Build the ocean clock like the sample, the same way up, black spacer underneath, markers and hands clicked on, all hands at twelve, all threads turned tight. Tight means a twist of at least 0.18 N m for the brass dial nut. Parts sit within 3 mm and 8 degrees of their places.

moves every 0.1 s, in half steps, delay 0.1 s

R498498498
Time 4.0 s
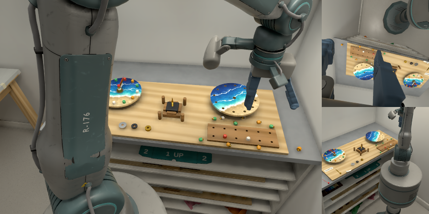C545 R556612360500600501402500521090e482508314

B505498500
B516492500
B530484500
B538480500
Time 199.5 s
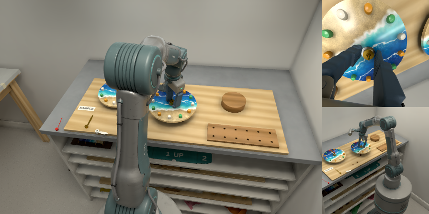C545 R501680440488599511426484566036e483572352

R491498480499382501500
R495496482499382503500
R499496481501384502500
R503498481500384502500
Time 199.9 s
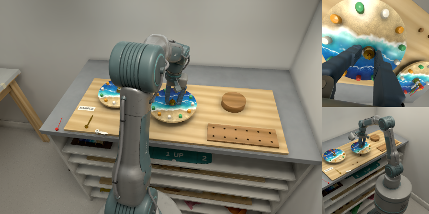C545 R500679437484599498402484486036e484574356

R505498480498384500500
R511498484498382499500
R512498486497382501500
R515498489499384502500
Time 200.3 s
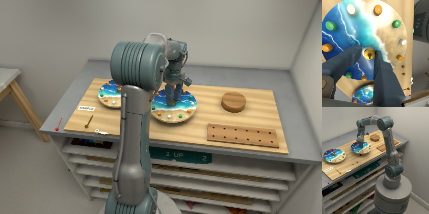C545 R502680433491599486449484416036e483575359

R517498492500384500500
R518498496500384500500
R518496500500384500500
R516496506500384500500
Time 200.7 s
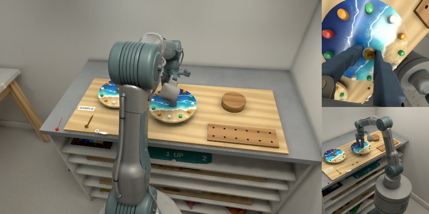C545 R505680433504599485531484406036e482575359

R514498509500384500500
R513500510498384499500
R507498510500404497500
R498498507502444499500
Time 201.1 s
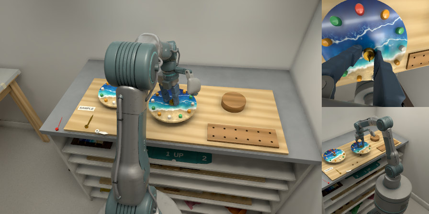C545 R508680436515599493589483458036e480573357

R495500503500476500485
hold
hold
hold
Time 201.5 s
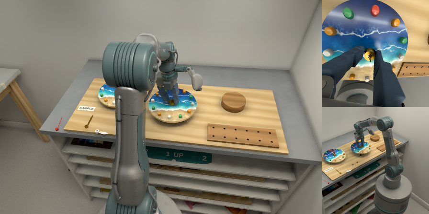C545 R507680436516599494593483468027e479573357

hold
R499498498
R497498495502524499493
R496498491502568499504
R492498489502602499500
